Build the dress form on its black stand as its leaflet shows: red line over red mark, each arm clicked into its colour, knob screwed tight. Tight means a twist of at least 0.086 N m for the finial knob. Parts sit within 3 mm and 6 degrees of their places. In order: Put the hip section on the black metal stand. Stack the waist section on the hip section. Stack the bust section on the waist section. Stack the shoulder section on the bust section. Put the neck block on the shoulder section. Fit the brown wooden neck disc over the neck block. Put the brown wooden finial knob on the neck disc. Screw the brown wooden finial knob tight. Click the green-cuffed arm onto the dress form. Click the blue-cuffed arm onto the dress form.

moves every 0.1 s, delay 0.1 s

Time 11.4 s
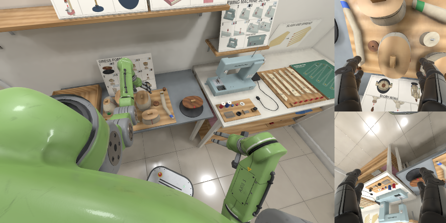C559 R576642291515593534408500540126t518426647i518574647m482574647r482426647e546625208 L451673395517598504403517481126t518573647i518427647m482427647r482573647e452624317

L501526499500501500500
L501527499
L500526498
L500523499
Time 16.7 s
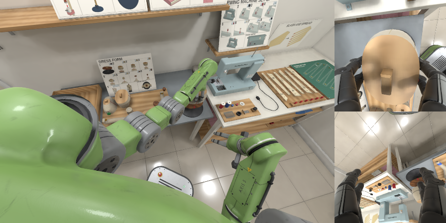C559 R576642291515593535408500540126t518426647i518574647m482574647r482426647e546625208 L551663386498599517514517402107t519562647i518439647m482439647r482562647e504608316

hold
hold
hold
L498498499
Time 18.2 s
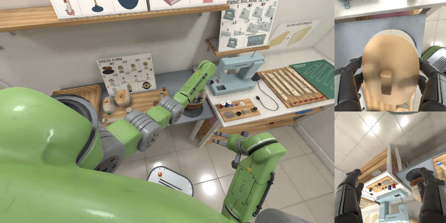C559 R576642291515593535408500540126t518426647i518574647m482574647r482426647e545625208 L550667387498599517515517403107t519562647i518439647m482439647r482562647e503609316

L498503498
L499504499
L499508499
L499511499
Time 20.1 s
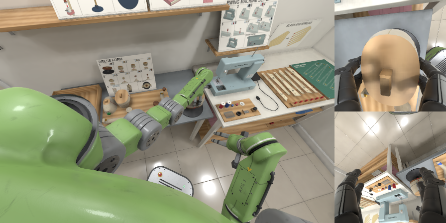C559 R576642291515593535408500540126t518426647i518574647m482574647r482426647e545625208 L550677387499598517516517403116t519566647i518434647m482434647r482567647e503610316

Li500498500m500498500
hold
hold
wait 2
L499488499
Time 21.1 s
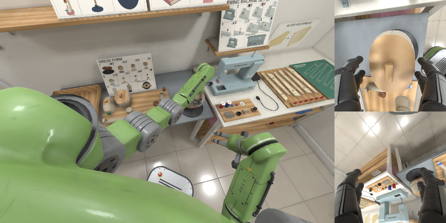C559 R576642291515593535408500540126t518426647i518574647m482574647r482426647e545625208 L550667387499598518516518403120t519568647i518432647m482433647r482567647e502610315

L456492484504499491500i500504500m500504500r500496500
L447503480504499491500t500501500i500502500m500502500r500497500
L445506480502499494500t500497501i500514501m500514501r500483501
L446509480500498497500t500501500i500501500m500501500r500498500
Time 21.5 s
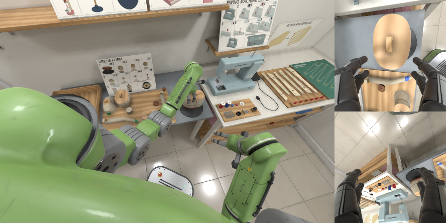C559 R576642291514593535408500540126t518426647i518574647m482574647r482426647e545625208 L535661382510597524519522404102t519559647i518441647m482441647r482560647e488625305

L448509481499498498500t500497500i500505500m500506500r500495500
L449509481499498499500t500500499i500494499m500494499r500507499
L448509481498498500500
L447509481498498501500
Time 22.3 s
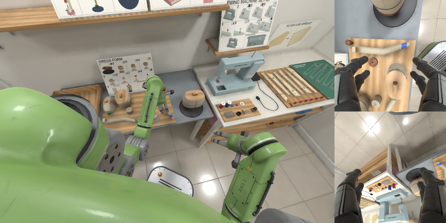C559 R576642291515593535408500540126t518426647i518574647m482574647r482426647e546625208 L490668366514597522525518405099t519558647i518443647m482443647r482557647e465638283

L449509483490499495500
L457511486490499495500
L467514489492500496500
L482512493495500498500
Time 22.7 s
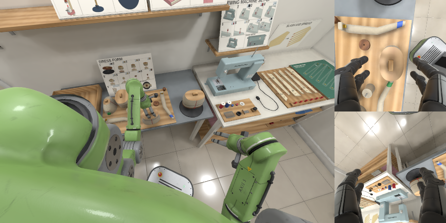C559 R576642292515593535408500540126t518426647i518574647m482574647r482426647e546625208 L470672358520597510527505404099t519558647i518442647m482442647r482558647e460637279

L494507497
hold
L501500499500500501500
hold
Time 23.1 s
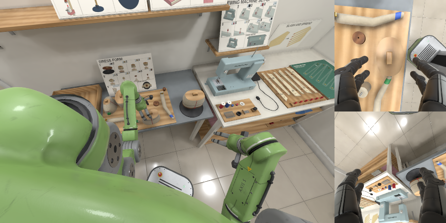C559 R576642291515593535408500540126t518426647i518574647m482574647r482426647e546625208 L465676357522597506527500404099t519558647i518443647m482442647r482558647e459637279

hold
hold
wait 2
L501500499
hold
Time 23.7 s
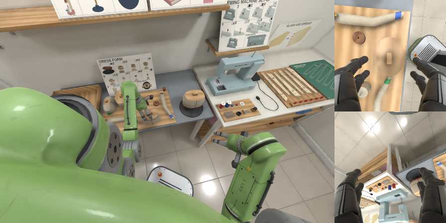C559 R576642291515593534408500540126t518426647i518574647m482574647r482426647e546625208 L465676357522597506527500404099t519558647i518443647m482442647r482558647e459637279

hold
hold
L504513500
L507527501
L508532502
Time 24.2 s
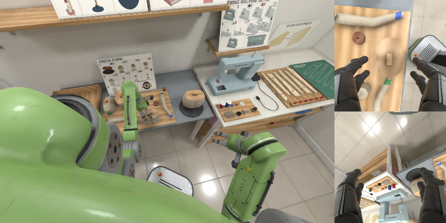C559 R576642292515593535408500540126t518426647i518574647m482574647r482426647e546625208 L466678357522597506527500404099t519558647i518442647m482442647r482558647e459638279

L507530502501501500500
L506525500
L504517500
L502508499
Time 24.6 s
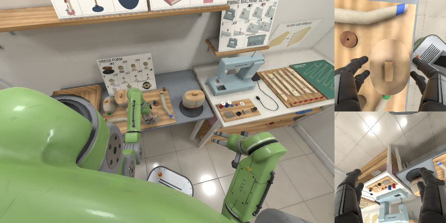C559 R576642291515593534408500540126t518426647i518574647m482574647r482426647e546625208 L469691358522597506526500403099t519558647i518442647m482442647r482558647e459641278

L500502499
hold
Lt500497500i500502500m500503500r500497500
Lt500495500i500505500m500505500r500495500
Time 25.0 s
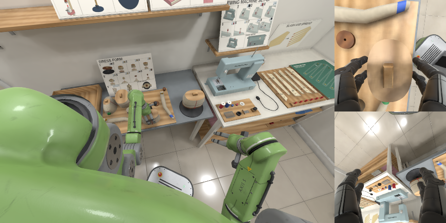C559 R576642292515593535408500540126t518426647i518574647m482574647r482426647e546625208 L470694358522597506526500404099t519557647i518443647m482443647r482557647e460641278

Lr500495500
Lt500497500i500505500m500505500r500495500
Li500505500m500505500r500495500
Lt500499500i500505500m500505500r500495500
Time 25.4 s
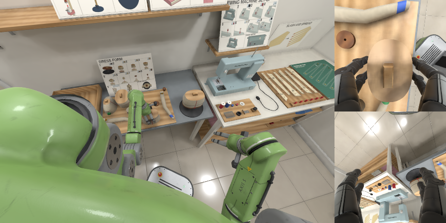C559 R576642291515593534408500540126t518426647i518574647m482574647r482426647e546625208 L470694358522597506526500404089t519553647i518448647m482448647r482552646e460641277

Lt500498500i500505500m500505500r500495500
Lt500497500i500505500m500501500r500495500
Lt500496500i500505500r500495500
Lt500496500i500500501m500499500r500499500
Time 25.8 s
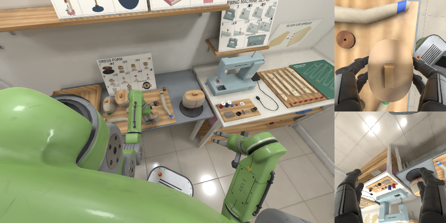C559 R576642291515593534408500540126t518426647i518574647m482574647r482426647e546625208 L470694358522597506526500404083t519550647i518452647m482451646r482548646e460641277

Lt500496500i500499500
Lt500496500
hold
Lt500493500i500513500m500513500r500487500
Lt500484498i500527497m500527497r500473497
Lt500476496i500538493m500538493r500463493
hold
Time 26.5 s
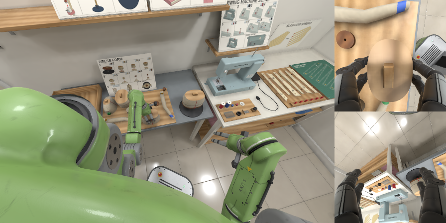C559 R576642291515593534408500540126t518426647i518574647m482574647r482426647e546625208 L470694358522597506526500404076t519545647i518453647m482453646r482546647e460641277

Lm500536494
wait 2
L500488499
L501475499
L509463502502500501500
L518457505504500502500
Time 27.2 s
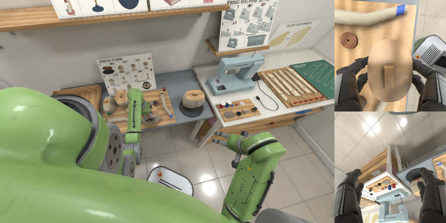C559 R576642291515593534408500540126t518426647i518574647m482574647r482426647e546625208 L470689358522597506526500404075t519545647i518453647m482453646r482545647e460640278

L526455508506501502500
L532456510507501503500
L536458510506501502500
L537460511505501501500e512490518
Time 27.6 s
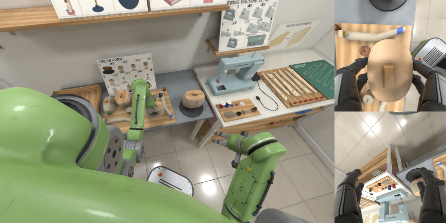C559 R576642292515593534408500540126t518426647i518574647m482574647r482426647e546625208 L480670362518597515526510404075t519545647i518453647m482453646r482545647e462637281

L539463513504502500500e514489523
L541466514503502500500
L543469514501502499500
L545471515500502498500
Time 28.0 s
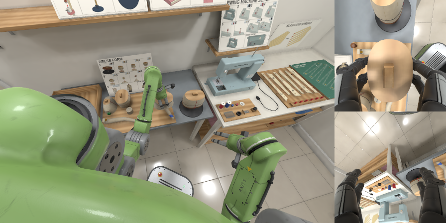C559 R576642291515593534408500540126t518426647i518574647m482574647r482426647e546625208 L497655367517596520523516404075t519545647i518453647m482453646r482545647e468631290

L546473515501502498500
L547476515501502498500
L548480516500502498500
L549484517499502498500
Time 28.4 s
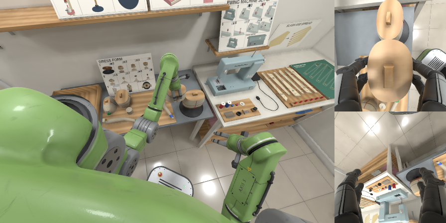C559 R576642291515593535408500540126t518426647i518574647m482574647r482426647e546625208 L517644374519596520521516403075t519545647i518453647m482453646r482545647e478622301

L550491517496502498500
Re500499501 L550498517494503498500e529476529
L545504516493503499500
L538507514492502499500
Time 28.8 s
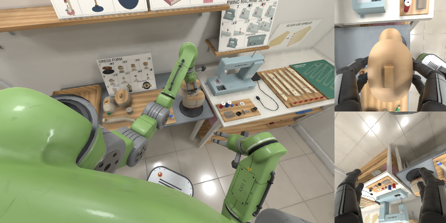C559 R576642291515593535408500540126t518426647i518574647m482574647r482426647e546625208 L539639382521597513518509402075t519545647i518453647m482453646r482545647e490611313

L523505509495502499500
L510502503498501499500
L502500500
hold
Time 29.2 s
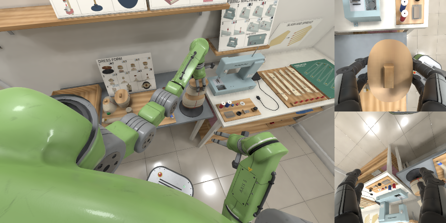C559 R575641291515593534408500540126t518426647i518574647m482574647r482426647e545624207 L550642385521598503515500401075t519545647i518453647m482453646r482545647e497601320

L498499499501500499500
hold
hold
hold
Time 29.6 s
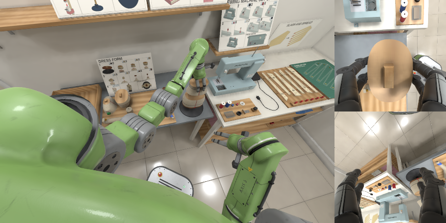C559 R576641291515593535408500540126t518426647i518574647m482574647r482426647e546624208 L551642386522597504515500401075t519545647i518453647m482453646r482545647e497602321

hold
L499499499
L499502499
L499508499499500500500
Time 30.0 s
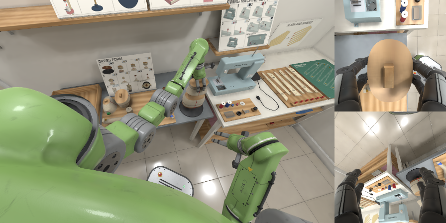C559 R576641291515593535408500540126t518426647i518574647m482574647r482426647e545624208 L551642386522597504515500401075t519545647i518453647m482453646r482545647e497602321

L499513500
L499514500499500500500
L499514499
L499513499
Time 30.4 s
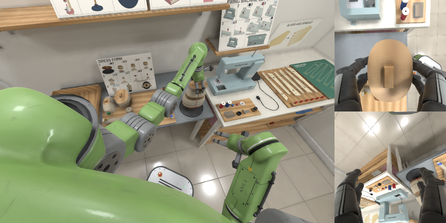C559 R576641291515593534408500540126t518426647i518574647m482574647r482426647e545624208 L551648386522598502515499401075t519545647i518453647m482453646r482545647e497603321

L499512499
L499511499
L500512498
L500509498
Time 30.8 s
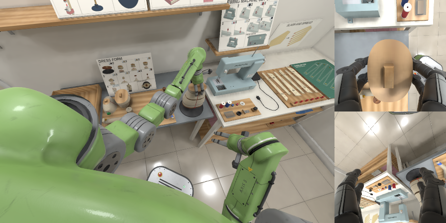C559 R576641291515593535408500540126t518426647i518574647m482574647r482426647e546624208 L550653386522598502515499401075t519545647i518453647m482453646r482545647e496605320

L500505498
hold
hold
Lt500488499i500519499m500518499r500481498
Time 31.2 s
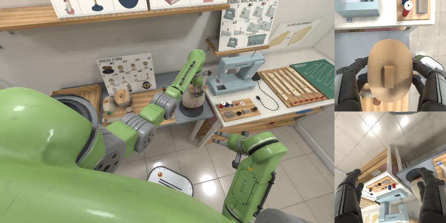C559 R576641291515593535408500540126t518426647i518574647m482574647r482426647e546624208 L551655386522597503515499401075t519545647i518453646m482453646r482545647e496606320

L499501499t500501500i500501500m500501500r500500501
Li500499500m500499500r500501500
Lt500501500i500499500m500499500r500501500
Lt500501500i500498500m500498500r500501500
Lt500502500i500498500m500498500r500502500
Lt500510500i500492500m500492500r500509500
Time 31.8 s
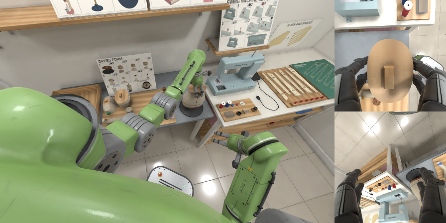C559 R576641291515593535408500540126t518426647i518574647m482574647r482426647e546624208 L551655386522598502515499401081t519547647i518450646m482450646r482548647e496606320

Lt500511500i500490500m500490500r500510500
Lt500508500i500493500m500494500
hold
hold
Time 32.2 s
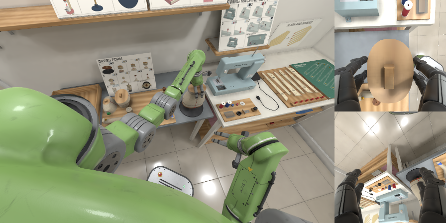C559 R576641291515593535408500540126t518426647i518574647m482574647r482426647e545624208 L551655386522598502515499401100t519558647i518442647m482442646r482557647e496606320

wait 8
L499499499
hold
hold
L499488499
L498476499t500502500i500499500m500498500r500502500
L494467499501502500500t500507500i500493500m500493500r500507500
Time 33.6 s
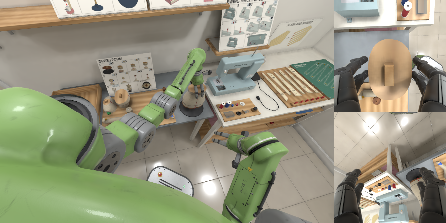C559 R576641291515593534408500540126t518426647i518574647m482574647r482426647e545624208 L550652386522597502515499401100t519558647i518442647m482442646r482558647e496606320

L488466499503504501500t500513500i500487500m500487500r500513500
L474479499507508503500t500512500i500486500m500486500r500513500
L461497500510511504500t500509500m500491500
L454507500511513505500
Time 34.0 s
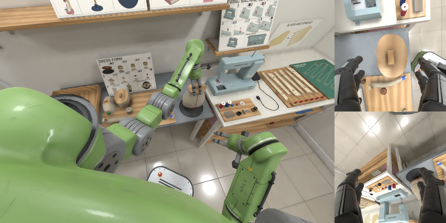C559 R576641291515593535408500540126t518426647i518574647m482574647r482426647e545624208 L542642386520598508507507400126t519571647i518428647m482428646r482571647e494604319

L453510500511514505500r500501500
L452511500510514506500
L451512501509514507500
L450512501508514508500
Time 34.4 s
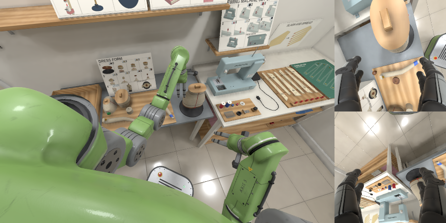C559 R576641291515593535408500540126t518426647i518574647m482574647r482426647e546624208 L523646387516597520485523404126t519574647i518426647m482427646r482573647e484616312

L450512500506515509500
L449512500505515510500
L449512501505515510500
L449512501504515510500
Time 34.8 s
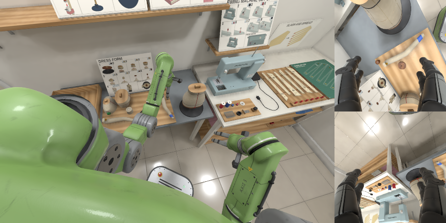C559 R576641291515593535408500540126t518426647i518574647m482574647r482426647e546624208 L500651388509596527461528412126t519574647i518426647m482427646r482573647e475624306

L449511501503515510500
L448511501503515510500
L448511501503515510500
L449512501502515510500
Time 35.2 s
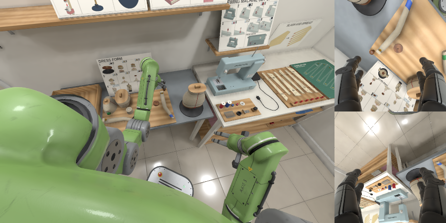C559 R576641291515593535408500540126t518426647i518574647m482574647r482426647e546624208 L478656389502595530438525425126t519574647i518426647m482427646r482573647e467629302

L449511501502515511500
L449511500502515511500
L450511500502514511500
L450511500501514512500
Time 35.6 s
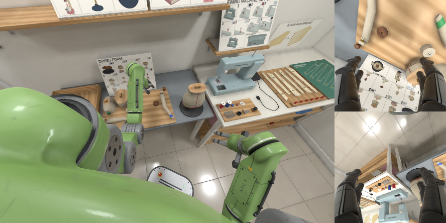C559 R576641291515593535408500540126t518426647i518574647m482574647r482426647e546624208 L455662390495594533420516442126t519574647i518426647m482427646r482573647e460633299

L450511501501514512500
L451511501501514512500
L452510501500514513500
L452510501500514513500
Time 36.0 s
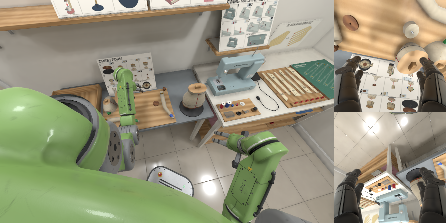C559 R576641291515593535408500540126t518426647i518574647m482574647r482426647e546624208 L434667391486592536408502461126t519574647i518426647m482427646r482573647e455635297

L453511501500513513500
L461513500500510511500
L472514500500507508500
L485511499500504505500
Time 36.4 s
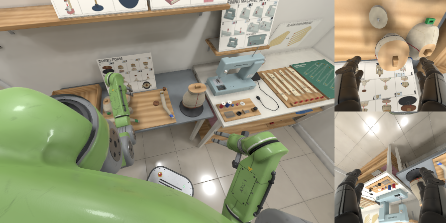C559 R576641291515593535408500540126t518426647i518574647m482574647r482426647e546624208 L415673391478590538404486478126t519574647i518426647m482427646r482573647e451636296

L496506499
L501502499
hold
hold
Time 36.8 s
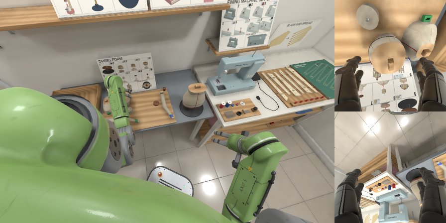C559 R576641291515593534408500540126t518426647i518574647m482574647r482426647e546624208 L412676391476589538403483480126t519574647i518426647m482427646r482573647e450637296

hold
hold
hold
L501498499
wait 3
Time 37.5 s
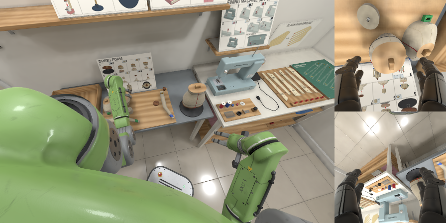C559 R576641291515593534408500540126t518426647i518574647m482574647r482426647e546624208 L413675391476589538404483480126t519574647i518426647m482427646r482573647e450637296

L499505503501500494500t500498500i500504501m500504501r500497501
L498513506503499488500t500492503i500512504m500513504r500488504
L497518508503499488500t500497501i500505502m500505502r500496502
L497521509502500491500t500501499i500498499m500497499r500502499
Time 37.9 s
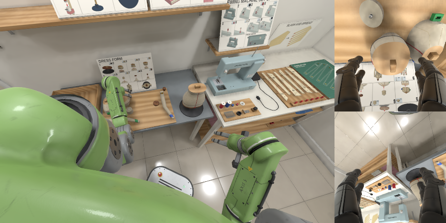C559 R576641291515593535408500540126t518426647i518574647m482574647r482426647e546624208 L412680394486590540402494479121t519569648i518432649m482433648r482568649e448636297

L498522510
L498522509m500495498
L499517507
L500511504501500500500
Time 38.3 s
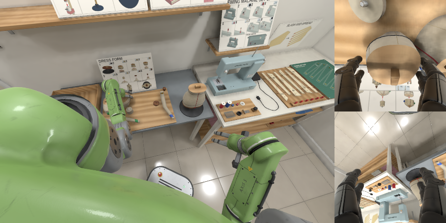C559 R576641291515593534408500540126t518426647i518574647m482574647r482426647e546624208 L411689398491591541402500479126t519572646i518428647m482428647r482572647e445634300

L500505501
hold
L500499499
Lt500496500i500502500m500502500r500498500
L501499499t500494500i500505500m500505500r500496500
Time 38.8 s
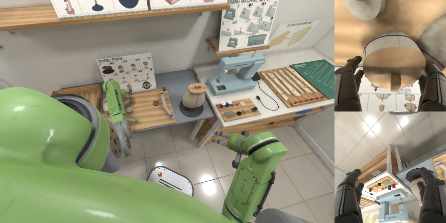C559 R576641291515593534408500540126t518426647i518574647m482574647r482426647e546624208 L411692399491591542402500479126t519572646i518428647m482428647r482572647e445634301

Lr500496500
Lt500496501i500504500m500504500r500496500
Lt500498501i500504500m500504500r500496500
Lt500498500i500504500m500504500r500496500
